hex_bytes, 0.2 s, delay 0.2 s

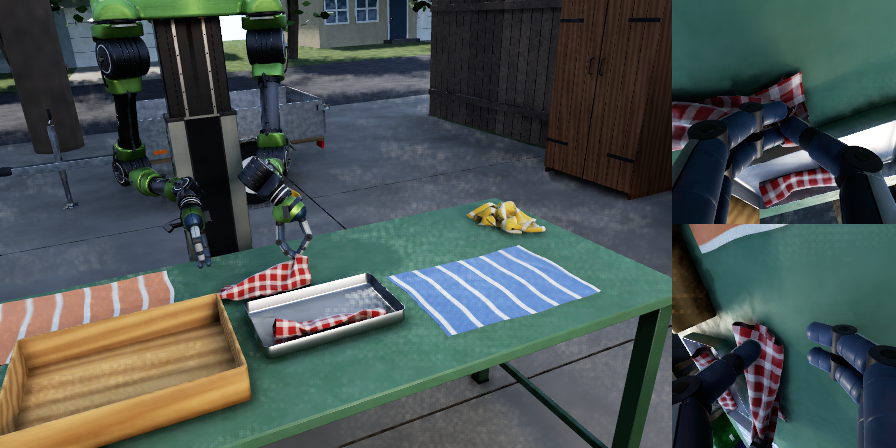R -395 606 1237, 24 79 -57, -17 61 78, 37, tips 0 -28 146, 12 26 147, -12 27 147. L -135 591 1221, 11 96 -27, 99 -14 -7, 0, tips 0 6 143, 12 -6 145, -12 -6 146. Base. Camera 673, -2 39 92, 100 5 0

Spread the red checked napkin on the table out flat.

800800800800800800B4B8008008008008008008008008007DB86A77B78677795EFFF800800800800800800800800800800800800
